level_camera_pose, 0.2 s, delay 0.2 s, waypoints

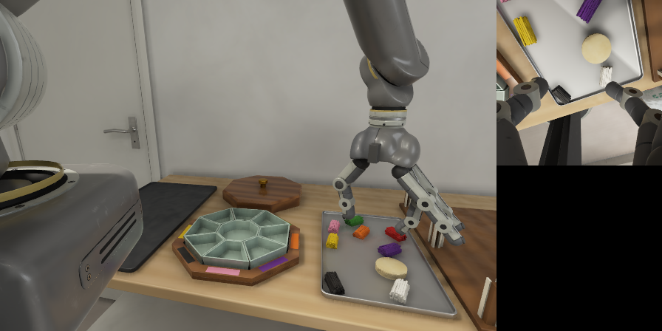R 243 243 483, 0 100 -1, 76 -1 -65, 74, tips 0 -53 176, 30 122 160, 0 45 178, -30 125 157. Base. Camera 1193, -1 27 96, 100 2 0
R561561371500600499576499435074t500500500i500500500m500500500r500500500 B500500500

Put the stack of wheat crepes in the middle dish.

R569569371501600500584499445062t500504500i500503497m500494499r500499501
